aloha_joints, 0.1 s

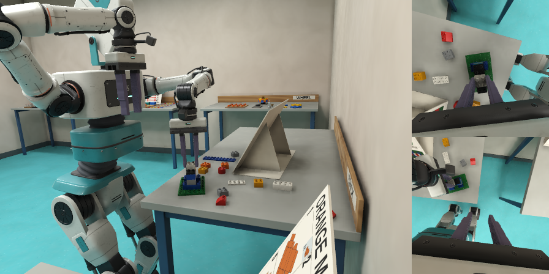R joints 146 47 -110 117 -47 95 -115, 319 -191 312, 0 0 -100, 0 -100 0, 48. L joints 98 12 -99 95 -83 82 16, 415 -8 90, 0 0 -100, -91 -41 0, 30. Torso joints 327. Base. Camera 864 -882 411, -39 89 -22, 92 39 -5
[1.702, 0.203, -1.728, 1.658, -1.455, 1.429, 0.288, 0.24, 2.545, 0.822, -1.915, 2.050, -0.825, 1.650, -2.000, 0.37, 0.327, 0.000, 0.000, 0.000]

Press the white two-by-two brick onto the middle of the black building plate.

[1.701, 0.204, -1.725, 1.653, -1.449, 1.432, 0.282, 0.38, 2.545, 0.822, -1.914, 2.049, -0.824, 1.650, -2.000, 0.37, 0.327, 0.000, 0.000, 0.000]
